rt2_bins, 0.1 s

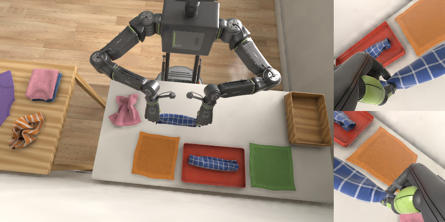R 493 -121 124, -11 9 -99, 99 0 -11, 0, tips 15 39 125, 16 53 126, 6 45 63, -10 43 56, -22 42 51. L 487 103 126, -10 -8 -99, -100 0 10, 0, tips 16 -44 122, 16 -60 125, 7 -45 62, -10 -43 56, -22 -42 51. Base. Camera 755 -45 1125, -29 -3 -96, -10 99 0

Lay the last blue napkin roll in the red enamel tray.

0 128 128 128 128 128 128 255 128 128 128 128 128 128 128 128 128 128 128 128 128 128 128 128 128 128 128 128 128 255 128 128 128 128 128 128 128 128 128 128 128 128 128 128 128 129 129 128
